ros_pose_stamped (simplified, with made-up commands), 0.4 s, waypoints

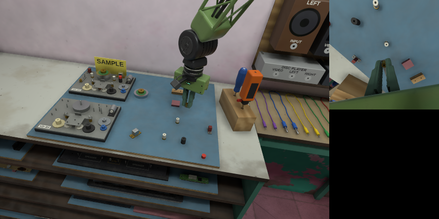R 805 -40 76, 0 0 -100, 93 35 0, 11. Base. Camera 386 444 556, 58 -52 -62, -62 -78 8
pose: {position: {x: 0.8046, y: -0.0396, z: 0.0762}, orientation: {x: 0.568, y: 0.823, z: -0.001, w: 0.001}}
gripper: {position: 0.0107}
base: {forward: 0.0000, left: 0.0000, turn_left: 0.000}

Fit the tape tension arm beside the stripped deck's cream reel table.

pose: {position: {x: 0.8891, y: 0.0830, z: 0.0826}, orientation: {x: 0.517, y: 0.856, z: -0.002, w: 0.001}}
gripper: {position: 0.0005}
base: {forward: 0.0000, left: -0.0001, turn_left: 0.000}
